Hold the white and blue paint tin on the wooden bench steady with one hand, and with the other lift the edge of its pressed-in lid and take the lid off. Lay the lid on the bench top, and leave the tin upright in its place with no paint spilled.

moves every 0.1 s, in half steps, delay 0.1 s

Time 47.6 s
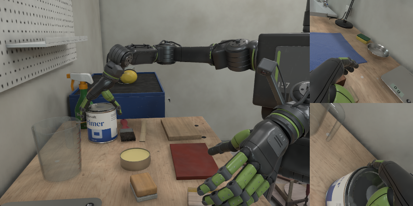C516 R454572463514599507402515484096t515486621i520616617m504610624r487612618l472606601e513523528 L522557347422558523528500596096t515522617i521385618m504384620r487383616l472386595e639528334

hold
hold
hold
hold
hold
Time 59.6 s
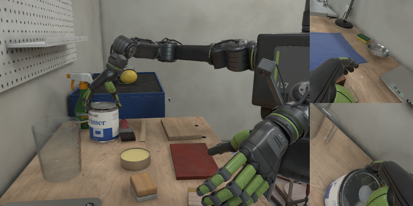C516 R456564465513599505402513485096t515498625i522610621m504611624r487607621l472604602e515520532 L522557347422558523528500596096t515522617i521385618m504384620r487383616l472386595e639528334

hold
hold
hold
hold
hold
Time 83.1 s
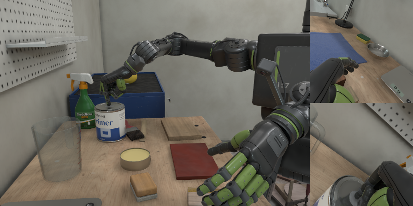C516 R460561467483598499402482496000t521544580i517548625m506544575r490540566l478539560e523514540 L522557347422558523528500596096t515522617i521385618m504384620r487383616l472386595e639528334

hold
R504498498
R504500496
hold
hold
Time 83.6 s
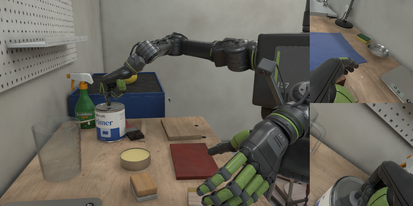C516 R460561467482598499402482496000t521544580i517548624m506544575r490540566l478539560e523514540 L522557347422558523528500596096t515522617i521385618m504384620r487383616l472386595e639528334

hold
hold
R504504500
R504510502
R506516502
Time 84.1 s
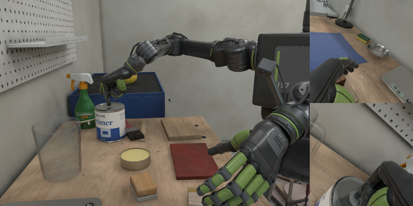C516 R460561467482598499402482496000t521544580i517548624m506544575r490540566l478539560e523514540 L522557347422558523528500596096t515522617i521385618m504384620r487383616l472386595e639528334

R506520502
R504524502
R504526502
R504528502
R504530502
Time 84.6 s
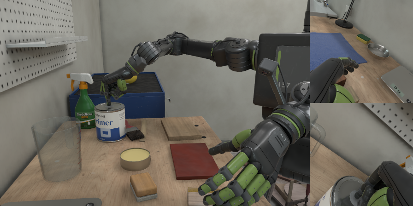C516 R460561467480598498402480496000t521544580i517548625m506544575r490540566l478539560e523514540 L523557347421558523528500596096t515522617i521385618m504384620r487383616l472386595e639528334

hold
hold
R504532502
hold
hold
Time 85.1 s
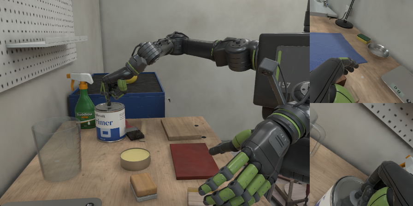C516 R460561467480598498402480496000t521544580i517549625m506544575r490540566l478539560e523514540 L523557347421558523528500596096t515522617i521385618m504384620r487383616l472386595e639528334

Ri500498499
R504528502
R504522502
R502512502i501497499
R502496502i501496499
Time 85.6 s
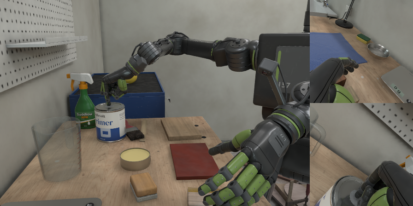C516 R460561467481598498402481496000t521544580i517550625m506544575r490540566l478539560e523514540 L523557347422558523528500596096t515522617i521385618m504384620r487383616l472386595e639528334

R504482502504496494500
R504470502503494492500i500496498
R506466500505490486500i499500500
R508472498507484480500
R506480498508480475500i500502501
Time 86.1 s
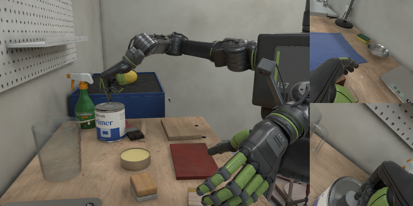C516 R461556467490600501401491489000t521544580i517546624m506544575r490540566l478539560e523514540 L522557347422558523528500596096t515522617i521385618m504384620r487383616l472386595e639528334

R504484498508478473500i500501500
R504488498506480476500
R506490498503486482500
R506492498501492490500
Ri500502501
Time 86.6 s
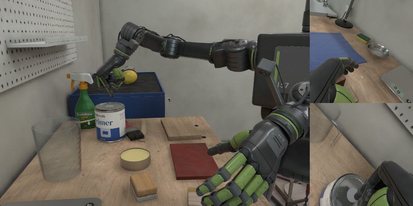C516 R462553466510599506404512473000t521544580i518546624m506544575r490540566l478539560e519517536 L522557347422558523528500596096t515522617i521385618m504384620r487383616l472386595e639528334

hold
hold
hold
hold
R502498502
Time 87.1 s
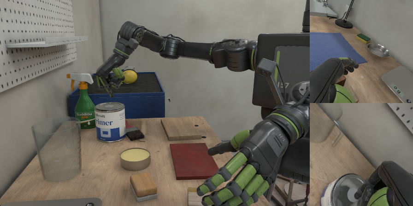C516 R463553466511599506405512472000t521544580i518548625m506544575r490540566l478539560e518517536 L522557347422558523528500596096t515522617i521385618m504384620r487383616l472386595e639528334

R502498502
R502498502
hold
hold
hold
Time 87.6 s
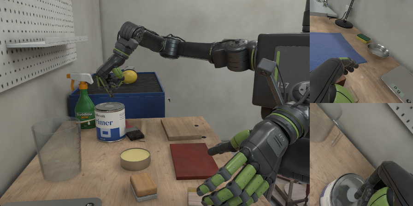C516 R462553466511599506405512472000t521544580i518548625m506544575r490540566l478539560e518517536 L522557347422558523528500596096t515522617i521385618m504384620r487383616l472386595e639528334

hold
Rt500500502i499504501
Rt498496519i497523504m499503510r500500504l500500501
Rt496476538i498552500m498523532r499507526l500499514
Rt496446538i502572487m497561539r497543547l497516538
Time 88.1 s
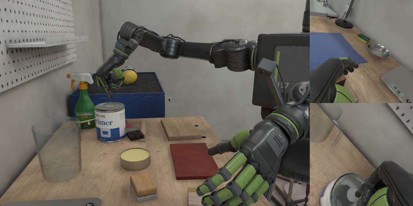C516 R462553466511599506405512473000t520543591i516558627m506545580r490540569l478539560e518517536 L522557347422558523528500596096t515522617i521385618m504384620r487383616l472386595e639528334

Rt496425509i503562480m499575525r495579537l493557541
Rt498440490i504534482m500566501r496578515l492584512
Rt498468485i504515489m501535492r501548495l492569489
Rt499488490i503505495m500514494r503519492l498536478
Rt500497496r502510494
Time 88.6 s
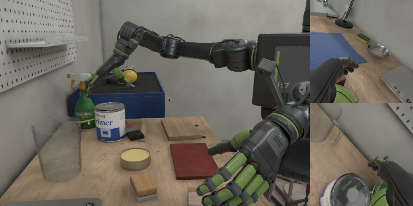C516 R462553466511599506405512472096t514465608i521629608m504629609r486624609l468621589e518517536 L522557347422558523528500596096t515522617i521385618m504384620r487383616l472386595e639528334

hold
hold
Rl500501499
hold
hold
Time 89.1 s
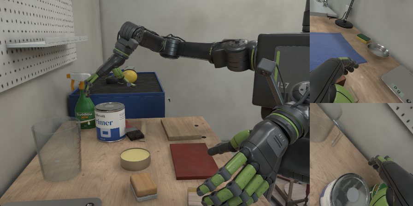C516 R462553466511599506405512472096t515464606i521630607m504630608r487630604l469625584e518517536 L522557347422558523528500596096t515522617i521385618m504384620r487383616l472386595e639528334

hold
hold
hold
hold
hold
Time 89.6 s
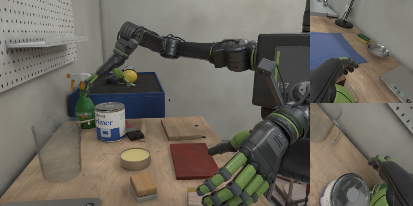C516 R462553466511599506405512472096t515464606i521630607m504630608r487630604l469625583e518517536 L522557347422558523528500596096t515522617i521385618m504384620r487383616l472386595e639528334

hold
hold
hold
hold
hold
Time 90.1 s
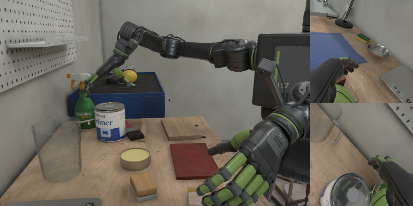C516 R462553466511599506405512472096t515464606i521630607m504630608r487630604l469625583e518517536 L522557347422558523528500596096t515522617i521385618m504384620r487383616l472386595e639528334

hold
hold
hold
hold
hold
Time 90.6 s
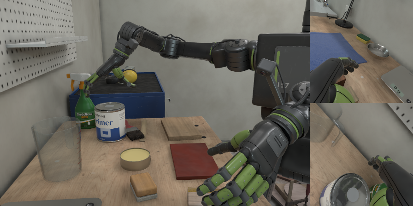C516 R462553466511599506405512472096t515464606i521630607m504630608r487630604l469625583e518517536 L522557347422558523528500596096t515522617i521385618m504384620r487383616l472386595e639528334

hold
hold
hold
hold
hold
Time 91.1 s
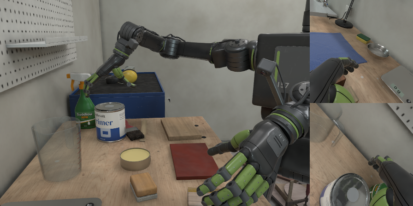C516 R462553466511599506405512472096t515464606i521630607m504630608r487630604l469625583e518517536 L522557347422558523528500596096t515522617i521385618m504384620r487383616l472386595e639528334

hold
hold
hold
hold
hold
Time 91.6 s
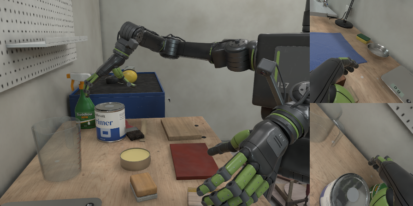C516 R462553466511599506405512472096t515464606i521630607m504630608r487630604l469625583e518517536 L522557347422558523528500596096t515522617i521385618m504384620r487383616l472386595e639528334

hold
hold
hold
hold
hold
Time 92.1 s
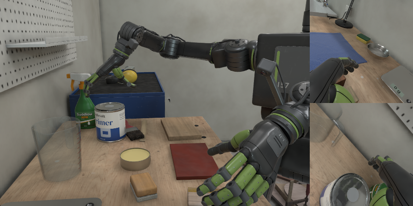C516 R462553466511599506405512472096t515464606i521630607m504630608r487630604l469625583e518517536 L522557347422558523528500596096t515522617i521385618m504384620r487383616l472386595e639528334

hold
hold
hold
hold
hold
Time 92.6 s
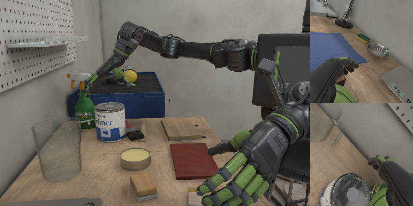C516 R462553466511599506405512472096t515464606i521630607m504630608r487630604l469625583e518517536 L522557347422558523528500596096t515522617i521385618m504384620r487383616l472386595e639528334

hold
hold
hold
hold
hold
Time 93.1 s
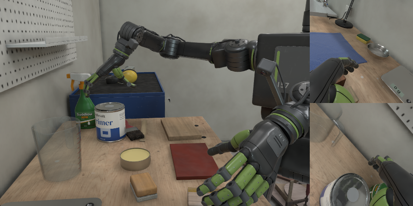C516 R462553466511599506405512472096t515464606i521630607m504630608r487630604l469625583e518517536 L522557347422558523528500596096t515522617i521385618m504384620r487383616l472386595e639528334

hold
hold
hold
hold
hold
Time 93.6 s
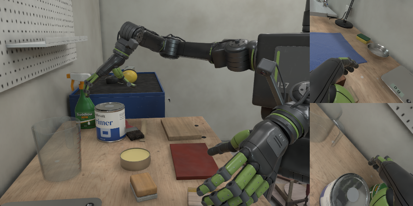C516 R462553466511599506405512472096t515464606i521630607m504630608r487630604l469625583e518517536 L522557347422558523528500596096t515522617i521385618m504384620r487383616l472386595e639528334

hold
hold
hold
hold
hold
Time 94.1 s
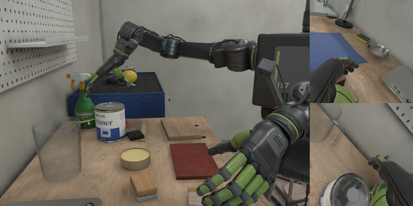C516 R462553466511599506405512472096t515464606i521630607m504630608r487630604l469625583e518517536 L522557347422558523528500596096t515522617i521385618m504384620r487383616l472386595e639528334

R502504500t500504505i500495505m500495505r500495504l502496505
R502512500
R502522500t500504504m500495504r500496504
R502528500502502502500t500503502i500498501m500498501r500498502
R502534500t500511505i500493503m500496501l500499501
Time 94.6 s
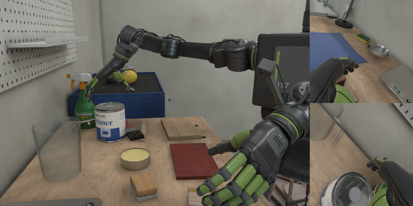C516 R462558466511599507404512473096t515468611i521625612m504625613r487626609l471621588e519517536 L522557347422558523528500596096t515522617i521385618m504384620r487383616l472386595e639528334

R504534498t500502501i500499501m500499500r500499501
R504528500t500506503i500495503m500497501
R506522502t500512506i500492504m500495502
R506514502t500497499i500501500m500502500
R504506502t500493497i500505498m500503500
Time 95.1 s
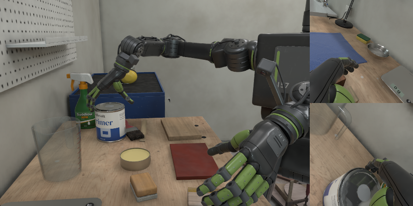C516 R463565466510599507404512473096t515480617i521616616m504621614r487625610l471620589e519516537 L522557347422558523528500596096t515522617i521385618m504384620r487383616l472386595e639528334

R504502502i500507496m500504499
Rt500495497i500503498
hold
R502496500
hold
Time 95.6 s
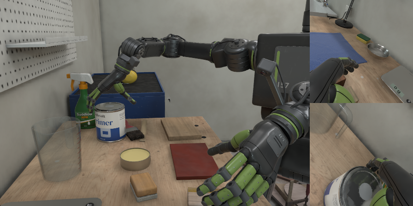C516 R463566467510599507404512474096t515469612i521624612m504624614r487625610l471620589e520516537 L522557347422558523528500596096t515522617i521385618m504384620r487383616l472386595e639528334

Rt500506504i500490507m500490507r500491507l501493507
Rt500512508i500488509m500488509r500488509l501490509
Rt500511507i500488508m500488508r500488508l501490509
Rm500487506r500487506l501489508
Rt500503502i500500499m500500499r500487504l500490507
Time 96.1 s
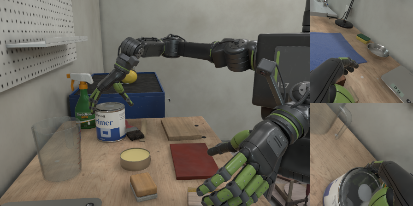C516 R462566466510599507404512473096t515480619i521616619m504614622r487613618l472610598e520516537 L522557347422558523528500596096t515522617i521385618m504384620r487383616l472386595e639528334

Rt500503501r500489503l500493504
Rt500505503r500497501l500497502
Rt500512504
Rt500506502i499496502m500498501r501503500l500505497
Rt500516503i499489505m500493503r501501500l500503498
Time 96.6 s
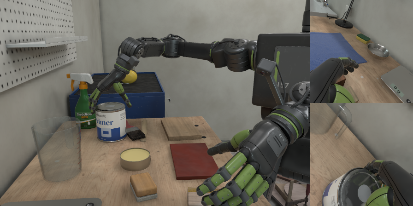C516 R462566467510599507404512473096t515489623i522616618m504615620r487607621l472603603e520516537 L522557347422558523528500596096t515522617i521385618m504384620r487383616l472386595e639528334

Rt501524502i499484506m500490503r501498501
Rt501527501i499483505m500489502r500496501
hold
Ri500487504r500497501
Rt500524502r500502500
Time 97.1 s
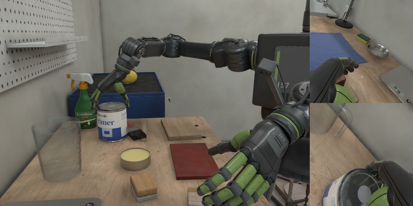C516 R463566467510599507404511473096t516496624i521609621m504610622r487607621l472603603e520516537 L522557347422558523528500596096t515522617i521385618m504384620r487383616l472386595e639528334

Rm501493502
Rt499525501
Rt500526501i499489503r500497501
hold
hold
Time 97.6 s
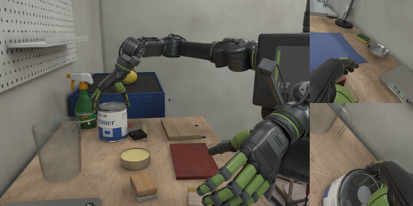C516 R463566467510599507404512474096t515495624i521609621m504610623r487607622l472603603e520516537 L522557347422558523528500596096t515522617i521385618m504384620r487383616l472386595e639528334

R500500496i499489503r500499500 L499498508500502500500
R500500492 L495498518500504502500
R499500486 L488498533502508502500
R501500480 L483500547502512504500
R502500472 L478500560502516504500e473508510
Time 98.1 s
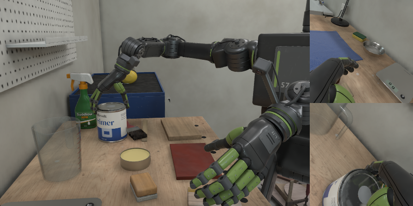C516 R463566465510599507404511474096t514496624i520610621m503610623r487607621l472604603e518517535 L520557354422556528533500594096t515522617i521384618m504384620r487383616l472386595e636529335

R506500466 L474498568502518504500e467506512
R512500463500498498500t503525501r501497501 L472498572504518506500e463504514
R515500459 L473500574504518506500
R517500457500496500500 L472500572504518506500
R519500457t505525501m501492501 L472498572502518506500
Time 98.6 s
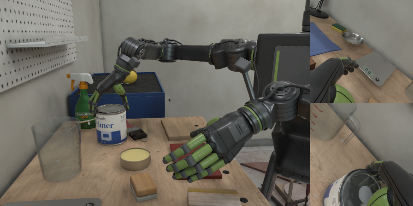C516 R464566457510599508404511473096t513496624i520610621m503611622r486607621l472604603e514522530 L512557374426552542549499587096t515522617i521384618m504384620r487383616l472386595e627532339

R521500457 L472498572502518504500e459504521
R525500456498496498500 L473498574502518504500e457500523
R528500460 L473498574504518506500e456506527
R528500464500496498500 L473500574504518506500
R530500468 L472500572502518506500
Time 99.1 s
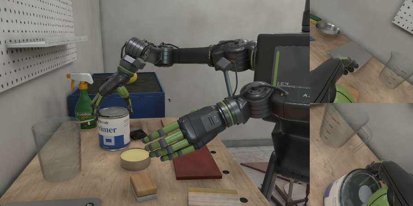C516 R469565448510599508405511472096t514497624i520611620m503612622r486608621l472604602e510525524 L504557395432548555563499578096t515522617i521384618m504384620r487383616l472386595e616534345

R532500470 L472498572502518506500
R532500474500496498500 L472498572504518504500e456504535
R531500480 L474498572504518504500e456500537
R531500486 L476496566502516506500e462502534
R531500490 L481498555502512504500
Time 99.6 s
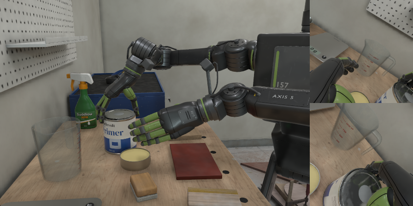C516 R474565443510599508405512470096t515498624i520611620m503612622r486608621l472604602e508527521 L497557413440544567574499567096t515522617i521384618m504384620r487383616l472386595e608535352

R530500492t501523501r501495501 L488498539502508502500
R526500492 L494496524500506502500
R520500495 L499496510
R516500495m502490502r501494502
hold
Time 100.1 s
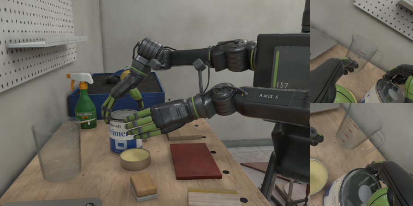C516 R479566441510599508405512470096t515498624i521611620m503612622r486608621l472604602e508527520 L494557420443543570578500563096t515522617i521384618m504384620r487383616l472386595e603536358

L504498500
Rr501496501
hold
R506500498
hold
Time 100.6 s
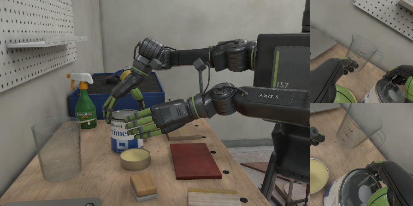C516 R479566442510599508405512470096t515497624i521611620m504611622r486607621l472604602e508527521 L494557421443543570578500563096t515522617i521384618m504384620r487383616l472386595e603536358

hold
hold
hold
Rt500525501i499489503m501492501
hold
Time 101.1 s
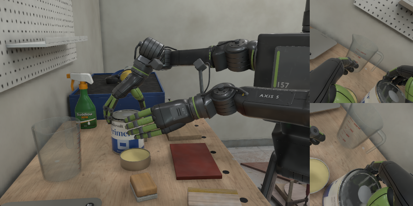C516 R480566442510599508405512470096t515496624i521610621m504611622r487607622l472604602e508528520 L494557420443543570578500563096t515522617i521384618m504384620r487383616l472386595e603536358

hold
Ri499490503m501493501r502498500
hold
hold
Rr501499500
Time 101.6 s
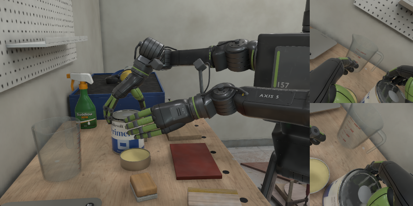C516 R480566442510599508405512470096t515496624i521610621m503611622r487607621l472604602e508528520 L494557420443543570578500563096t515522617i521384618m504384620r487383616l472386595e603536358

hold
hold
Rt499526501r501495502
hold
Rr501499501
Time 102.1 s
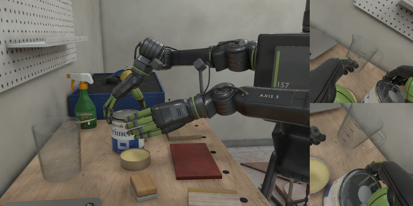C516 R480566442510599508405512470096t515496624i521610621m503611622r487607621l472604602e508528520 L494557420443543570578500563096t515522617i521384618m504384620r487383616l472386595e603536358

Ri500491503r501498501
hold
R502498500500500500500r501496501
hold
hold
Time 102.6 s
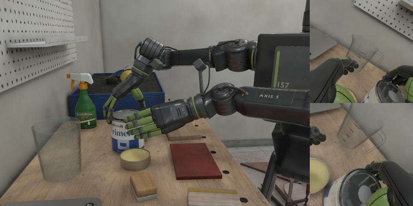C516 R480566442510599508405512470096t514496624i521610621m504611622r487608622l472604602e508527521 L494557420443543570578500563096t515522617i521384618m504384620r487383616l472386595e603536358

hold
Rt500518502i499493502m501495501r500497501
Rt500505501i500498501m500498500r500499500l500501500
Rt500499500i500501499m500501499r500501499
Rt500497500i500504498m500504498r500504498l500503498
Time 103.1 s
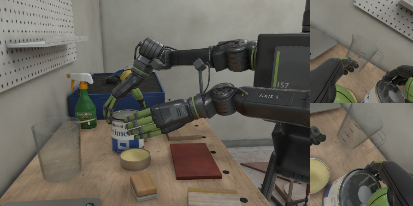C516 R480566441510599508405512470096t514494624i521611620m504612622r487608621l472605602e508527521 L494557420443543570578500563096t515522617i521384618m504384620r487383616l472386595e603536358

Rt500495499i500506496m500506496r500506497l500506496
Rt500482494i500517488m500518487r501512492l500513489
Rt500473484m500515489r501514490l498515486
Rt500478486m500509493
Rt499489491i500502499m501500500r500508493l498507493
